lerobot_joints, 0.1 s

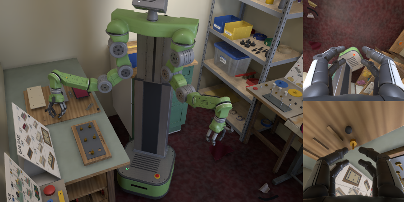R joints 64 -14 54 70 152 131 -27, 336 -537 877, 34 7 -94, -18 98 0, 24, tips 18 -20 147, 18 20 146, -18 20 147, -18 -20 147. L joints 48 -28 82 63 111 159 -149, 326 471 945, 0 0 -100, 85 -52 0, 40, tips 18 28 147, 18 -28 146, -18 -28 146, -18 28 146. Torso joints 723. Base. Camera 1493 362 2031, -78 -18 -60, -26 97 4
{"right_j1.pos": 64.4, "right_j2.pos": -14.0, "right_j3.pos": 54.4, "right_j4.pos": 70.1, "right_j5.pos": 152.2, "right_j6.pos": 131.5, "right_j7.pos": -26.9, "right_grip.pos": 19, "right_thumb_x.pos": 18.4, "right_thumb_y.pos": -19.8, "right_thumb_z.pos": 146.6, "right_index_x.pos": 18.4, "right_index_y.pos": 20.5, "right_index_z.pos": 146.3, "right_middle_x.pos": -18.4, "right_middle_y.pos": 20.3, "right_middle_z.pos": 146.7, "right_ring_x.pos": -18.4, "right_ring_y.pos": -19.8, "right_ring_z.pos": 146.8, "left_j1.pos": 48.4, "left_j2.pos": -28.1, "left_j3.pos": 82.1, "left_j4.pos": 62.9, "left_j5.pos": 110.6, "left_j6.pos": 158.9, "left_j7.pos": -149.4, "left_grip.pos": 31, "left_thumb_x.pos": 18.4, "left_thumb_y.pos": 27.6, "left_thumb_z.pos": 146.9, "left_index_x.pos": 18.4, "left_index_y.pos": -27.9, "left_index_z.pos": 146.1, "left_middle_x.pos": -18.4, "left_middle_y.pos": -27.9, "left_middle_z.pos": 146.1, "left_ring_x.pos": -18.4, "left_ring_y.pos": 27.9, "left_ring_z.pos": 146.1, "t1.pos": 722.5, "forward.pos": 0.0, "left.pos": 0.0, "turn_left.pos": 0.0}

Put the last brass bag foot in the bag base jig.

{"right_j1.pos": 64.4, "right_j2.pos": -13.6, "right_j3.pos": 52.0, "right_j4.pos": 70.1, "right_j5.pos": 154.1, "right_j6.pos": 128.2, "right_j7.pos": -25.5, "right_grip.pos": 19, "right_thumb_x.pos": 18.4, "right_thumb_y.pos": -19.7, "right_thumb_z.pos": 146.6, "right_index_x.pos": 18.4, "right_index_y.pos": 20.4, "right_index_z.pos": 146.4, "right_middle_x.pos": -18.4, "right_middle_y.pos": 19.6, "right_middle_z.pos": 146.8, "right_ring_x.pos": -18.4, "right_ring_y.pos": -19.7, "right_ring_z.pos": 146.9, "left_j1.pos": 48.4, "left_j2.pos": -28.1, "left_j3.pos": 82.1, "left_j4.pos": 62.9, "left_j5.pos": 110.6, "left_j6.pos": 158.9, "left_j7.pos": -149.4, "left_grip.pos": 32, "left_thumb_x.pos": 18.4, "left_thumb_y.pos": 27.6, "left_thumb_z.pos": 147.0, "left_index_x.pos": 18.4, "left_index_y.pos": -28.2, "left_index_z.pos": 146.2, "left_middle_x.pos": -18.4, "left_middle_y.pos": -28.2, "left_middle_z.pos": 146.2, "left_ring_x.pos": -18.4, "left_ring_y.pos": 28.3, "left_ring_z.pos": 146.2, "t1.pos": 722.5, "forward.pos": 0.0, "left.pos": 0.0, "turn_left.pos": 0.0}
